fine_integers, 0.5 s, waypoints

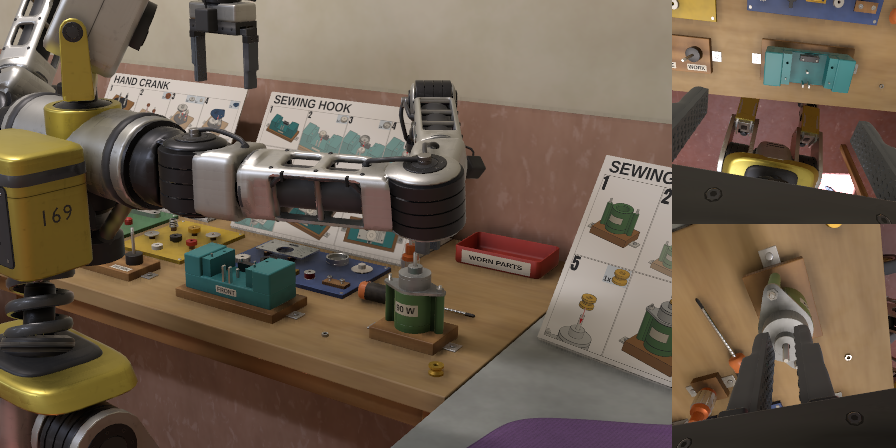R 379 -341 160, 0 0 -100, -100 -5 0, 17. L 347 52 366, 0 0 -100, 0 -100 0, 110. Base. Camera -675 -1096 608, 71 63 -31, 66 -75 0
37892,-34148,15985,-22714,21672,31,1712,34667,5220,36618,31405,38,7,11000,0,0,0

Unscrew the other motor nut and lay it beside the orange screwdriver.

38674,-36084,11308,-17373,26128,-41,1712,34648,5186,36697,31407,28,14,11000,-12,-1,0
